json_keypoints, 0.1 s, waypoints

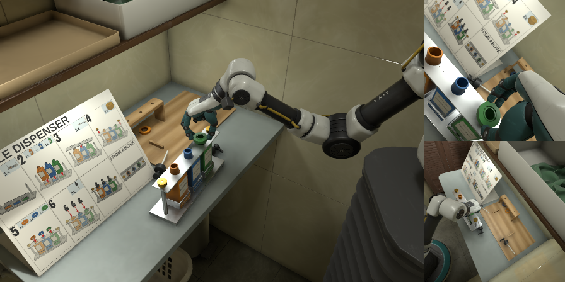R 530 -317 151, 2 3 -100, 100 -10 1, 36, tips 14 20 124, 24 71 126, 7 71 125, -10 43 56, -22 42 51. Base. Camera 431 510 808, 6 -77 -63, -100 -8 0
{"arm": {"points": [527.9, -320.5, 271.0, 502.2, -314.0, 150.8, 557.6, -319.5, 151.5], "thumb": [14.4, 20.1, 124.1], "index": [24.0, 70.8, 125.8], "middle": [6.7, 70.7, 125.2], "ring": [-9.9, 42.8, 55.7], "little": [-21.8, 41.8, 50.7]}, "base": [0.0, 0.0, 0.000]}

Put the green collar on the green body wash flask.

{"arm": {"points": [528.4, -318.6, 261.7, 509.6, -314.1, 141.6, 549.6, -318.1, 141.9], "thumb": [16.4, 28.1, 123.1], "index": [22.5, 66.8, 125.3], "middle": [6.7, 67.3, 124.2], "ring": [-9.9, 42.8, 56.7], "little": [-21.4, 41.8, 50.7]}, "base": [0.0, 0.1, -0.001]}
